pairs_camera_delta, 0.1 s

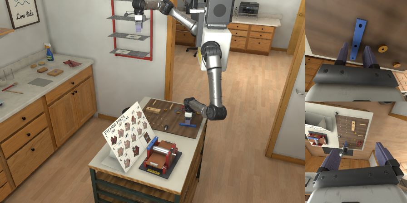R -100 -547 1921, -1 86 50, 5 -50 86, 94. L 277 157 2012, -1 86 51, 22 -49 84, 40. Base. Camera 1195, 1 -86 -50

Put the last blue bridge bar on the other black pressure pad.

R: position x=+0 y=+0 z=+0 | L: position x=+0 y=+7 z=+3 rotation rx=+0.5 ry=-0.1 rz=+0.1 | base forward=+0 left=+0 turn_left=+0.0
